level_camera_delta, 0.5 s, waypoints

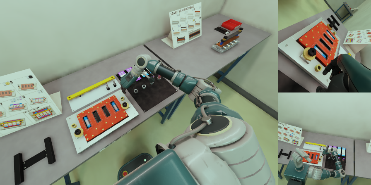R -71 579 403, -9 99 12, -82 0 -58, 18, tips 15 23 124, 15 70 126, 6 43 74, -10 40 66, -21 39 59. Base. Head -30 56. Camera 1540, 0 83 56, 100 0 0

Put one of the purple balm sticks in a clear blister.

R644484597556501539499t500500500i500500499m500500500r500500499l500500500 B500500500 E501499
